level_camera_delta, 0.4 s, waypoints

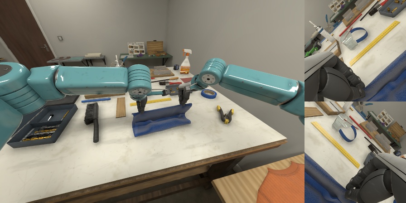R 158 311 431, 0 100 1, -27 0 96, 0, tips 15 37 124, 21 50 126, 4 46 124. L -50 313 372, 0 100 0, 27 0 -96, 0, tips 15 -38 125, 21 -49 125, 5 -50 125. Base. Head 0 35. Camera 439, 0 58 82, 100 0 0

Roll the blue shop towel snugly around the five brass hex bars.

R503505488500500500500t506540477i497472484m502489493 L503505489500500500500t506458476i496528484m501515491 B500500500
